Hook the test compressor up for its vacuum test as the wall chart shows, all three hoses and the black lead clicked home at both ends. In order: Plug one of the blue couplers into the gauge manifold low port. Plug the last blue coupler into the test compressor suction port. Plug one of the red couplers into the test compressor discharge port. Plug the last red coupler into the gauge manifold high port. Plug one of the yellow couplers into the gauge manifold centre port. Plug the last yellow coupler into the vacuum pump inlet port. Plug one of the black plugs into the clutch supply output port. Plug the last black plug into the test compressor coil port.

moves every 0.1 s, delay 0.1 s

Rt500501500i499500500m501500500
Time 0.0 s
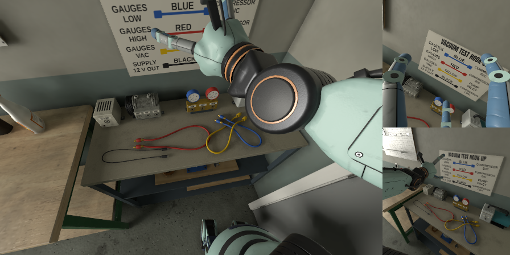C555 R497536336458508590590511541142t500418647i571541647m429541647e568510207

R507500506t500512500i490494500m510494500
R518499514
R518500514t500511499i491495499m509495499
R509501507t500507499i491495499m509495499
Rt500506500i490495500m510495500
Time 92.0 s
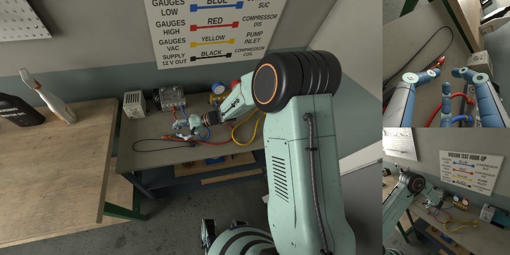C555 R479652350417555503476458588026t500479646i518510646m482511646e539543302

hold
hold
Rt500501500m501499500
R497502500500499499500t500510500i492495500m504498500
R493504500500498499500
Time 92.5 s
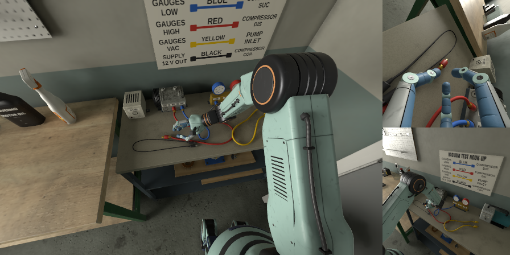C555 R479652349417556500472459587023t500481647i517510646m483510647e539544303

R490506501500497500500t500505500i496498500m504498500
R488508501500496500500t500503500i496498500m504497500
R487508501500496500500m504497500
R486509500500496500500t500501500i499500500m501499500
R489508501501497499500t500505498i494497497m505497497
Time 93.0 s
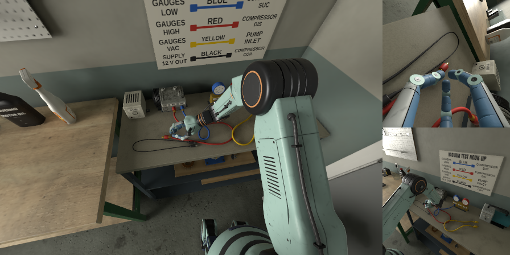C555 R472657349417556494466459584009t500488647i511506647m488507647e535549306

R491508500501498499500t500501500i499500500m502499500
R494507500500499500500t500499500
R496508500t500498501
R498507500
R498506501i501500500
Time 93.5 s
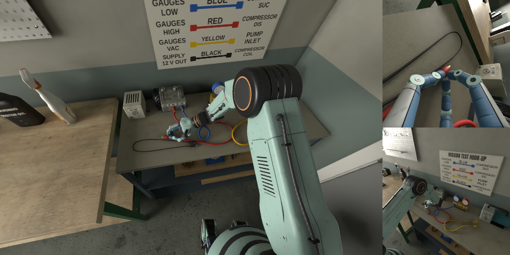C555 R469661349418556492464459584006t500489646i509506646m490506647e533553308

R498504504
R499503507
R500502511
R500501514t500499500
R500501513t500498501
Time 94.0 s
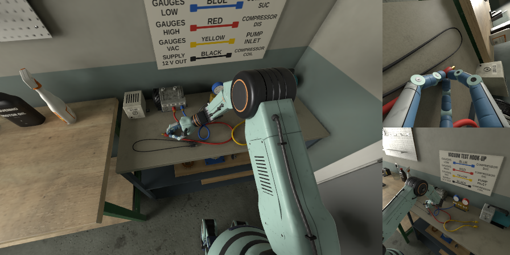C555 R469662354418556492464459584006t500490646i510506646m490506647e533556310

R500501509
R500500505
Rt500498501
hold
R499501501t500498501
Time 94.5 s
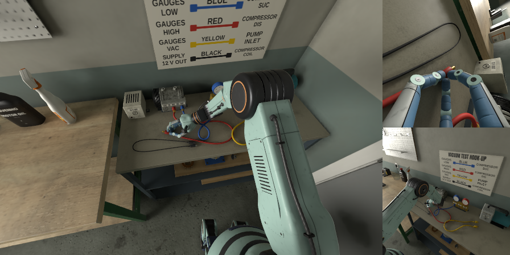C555 R469662356418556492464459584006t500489646i510506646m490505647e533557310

Rt500492501i505503500m495504500
R499501501500501500500t500490501m494505500
R499502501500502500500t500490500m493505500
R499501500501503500500t500494500m495505500
R499501499501504500500
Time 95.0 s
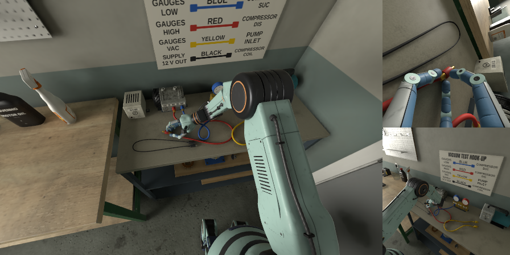C555 R469662356417556495467458585021t500479647i515508646m484509646e533556310

R499502499500504500500t500499500i499500500m500501500
R500503500500503500500t500505498i495497498m506497498
R500503500500502500500t500509497i491495496m510493496
R500504500t500509497i490494495m511493495
Rt500504499i497498498m504497498
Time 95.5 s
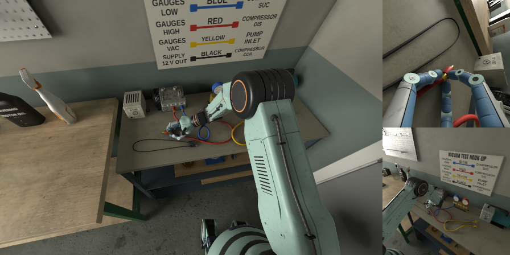C555 R468663356417556500471458586011t500484645i510506645m489507644e532556310

Ri496498498
Rt500504499i495497498m504497498
Rt500505498i494496497m505496497
R500502500t500506498i492496496m506495497
R500503500i492495496m507494497
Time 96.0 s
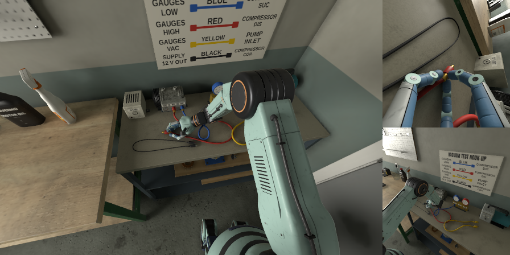C555 R469664356417556500471458586011t500485645i511506645m489508644e532556310

R500504500
hold
R500504500t500506497i491495495
Rm507494496
hold
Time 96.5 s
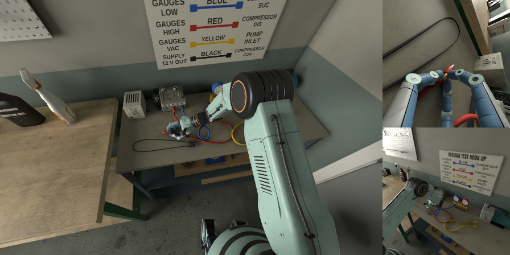C555 R469664356417556500472458586011t500485645i511507645m490508645e533556310

hold
R501499500
R502494500
R503485500i491495496
R504479500t500503499i496498499m503496498
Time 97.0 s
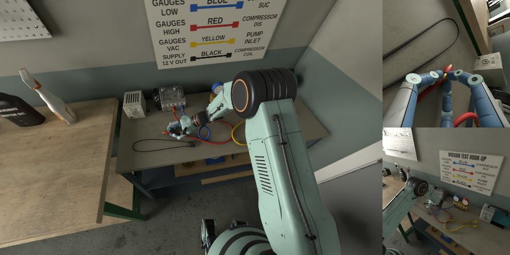C555 R470660356417556500471458586006t500485645i506503642m491508645e533554308

R504481500
R503487500t500504499m503495498
R501494500i499499499m504495497
R500498500t500506498i497499499m505494497
Rt500507497i496498498m506493496
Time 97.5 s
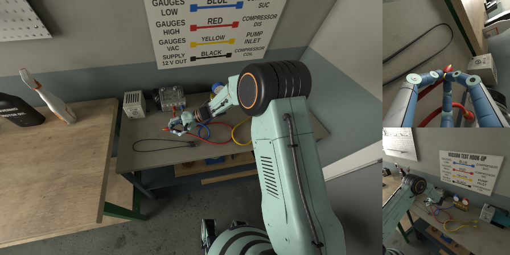C555 R471655356417556500471458586006t500485646i505503643m491508645e534549306

Rm507493496
Rt500507497i496498498
R501499500t500509496i494497496m509492494
R505495502500502500500t500513494i489494493m514489491
R511489505500504501500t500514493m514489490
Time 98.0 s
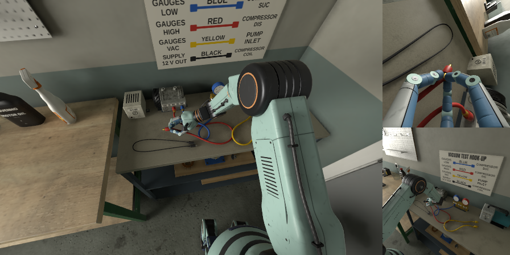C555 R472654356417556501472458587005t500486646i505503643m491508645e535548305

R521480509501507501500i489493492m514488490
R529473513501511501500m514488490
R533473514501513501500t500511494i491495494m511490492
R535476513501514501500t500509496i494496496m508491494
R536484511501515501500
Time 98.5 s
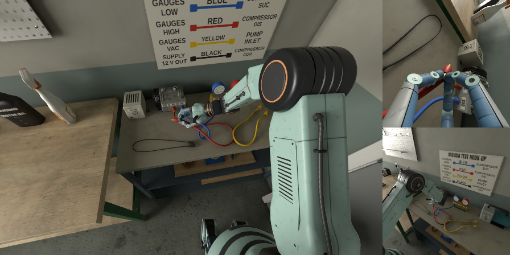C555 R487641363418554519491456590003t500486645i504502643m494508644e543538299

R537492510501516501500
R538498509501517502500m507491495
R538500508501518502500
R538501507501518501500
R538500507502518501500
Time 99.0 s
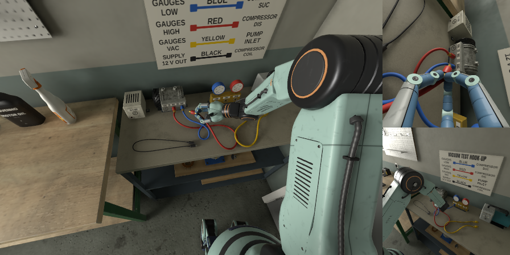C555 R508639369427551545522455587003t500486646i504501642m493508645e551533294

R538500508502518502500
R538500508501518502500
R537500508501518501500
R538500508501519501500
R537500508501518501500t500511495i492497496m510490493
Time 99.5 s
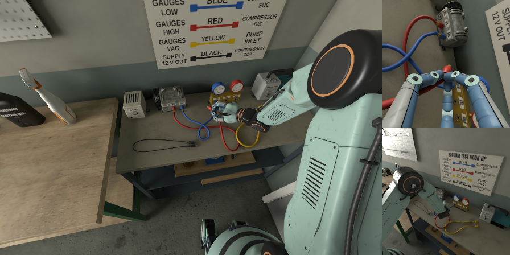C555 R530639374445548569551454573003t500486646i504501642m493508645e557531292

R538500508502518501500t500513494i490496494m512489492
R538501509502519502500t500511495i492497496m510490493
R537503509501518502500i493497496m509490493
R535508511501516501500t500512494i491496494m511489492
R534514515501515501500t500513493i489495493m513488490
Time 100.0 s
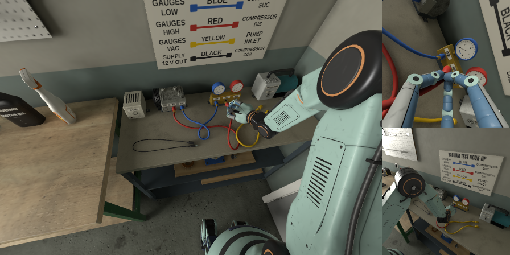C555 R551640379469545584573454551002t500487646i503501643m493508645e561533293

R532523518501513501500t500514493i489494492m514487490
R529528519501510500500
R523526519501507500500
R515520518501505500500i490496494
R506511513500503500500t500501502i503504505m498497503
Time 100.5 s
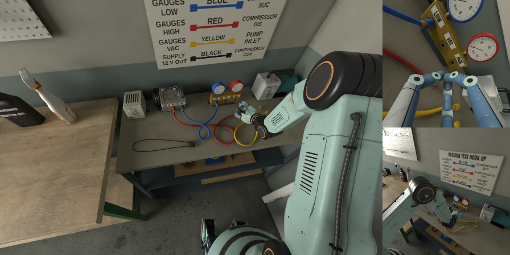C555 R565653389483543589581455537000t500489645i502499641m496507644e565545302

R501504506
Rt500503501i502503505m500496502
Rt500506499i500501502m504495499
R500500500t500507499
Rt500505497i495497497m507496496
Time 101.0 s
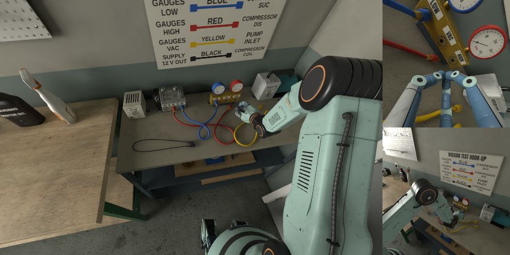C555 R566654391484544589581455537000t500491648i505503647m492504648e565546303

Rt500505497i494497497m508496496
R499500500
R497500500499503500500t500500499i499500499m502499498
R493500499499507500500t500493500i508504500m494504499
R488500499498511501500t500488500i513507500m489507499
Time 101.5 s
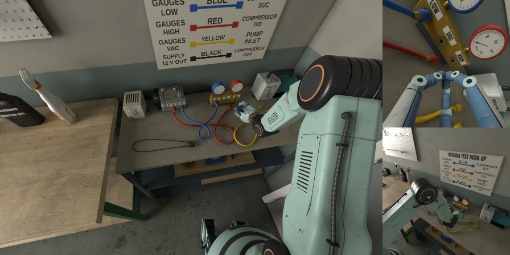C555 R564654391489544589583455533002t500490647i506503647m492504647e563545303

R484501498496515501500i512507500
R482501498496517500500
R481501497496518500500
R481501498496518501500
R481501498496518501500
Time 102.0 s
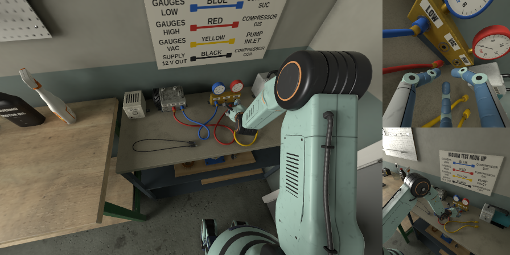C555 R556654390515550585590458510025t500479647i518510647m482510647e548543302

R482500498496518500500
R483500498496516500500
R487501498496512501500
R492501499498508500500
R496500500499504500500
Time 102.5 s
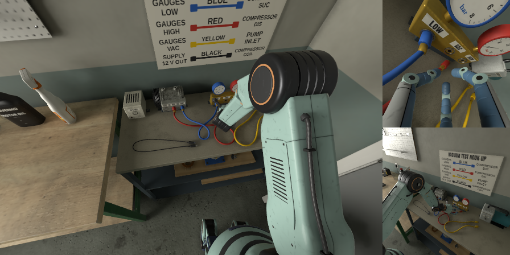C555 R549655388534556576590459489026t500479647i518510647m482510647e536543302

R499500500
hold
hold
R503502505
R505504510
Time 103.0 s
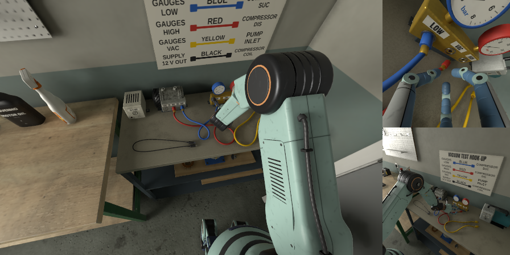C555 R549655389535556575590459489026t500479647i518510647m482510647e536543302

R508507515
R510509518
R508511515
R505511510
R503510506
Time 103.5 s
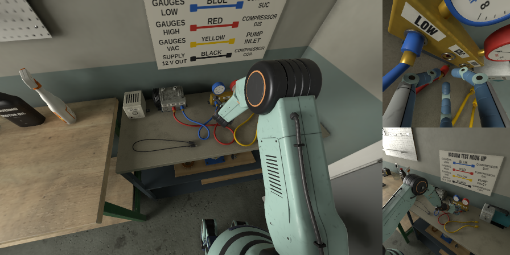C555 R553660397535556575590459489026t500479647i518510647m482510647e538550307

R502508503
R501506501
R500504500t500506500i495497500m505497500
R499503500
R499502500t500506500
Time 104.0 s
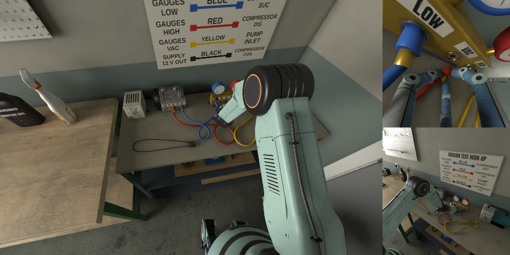C555 R553663398535556575590459489018t500483647i515509647m485509647e539552308

R500502499t500506500i495497500m505497500
R500503499t500502500i495497500m505497500
Ri495497500m500499500
Rt500503499i497498498m504497498
Rt500507497i493496495m508494495
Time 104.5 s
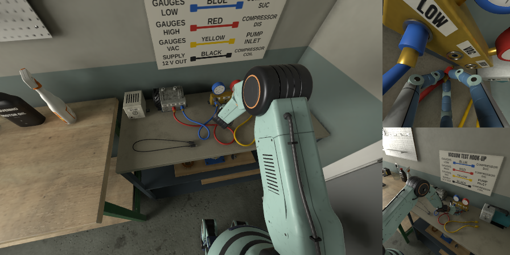C555 R553664398535556575590459489012t500486647i512507648m487509648e538553309

R500503500500500500500t500510495i489494493m512491493
Rt500510495i488493493m512491493
R500502499t500510495
hold
hold
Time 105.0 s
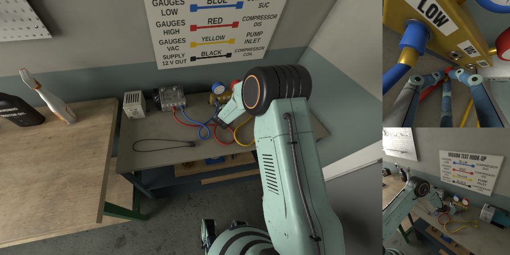C555 R553664397535555575590459488011t500488647i512507647m488509647e538553309

hold
R501500497
R501498493
R502494489
R502489488t500508496i490495495m510492494
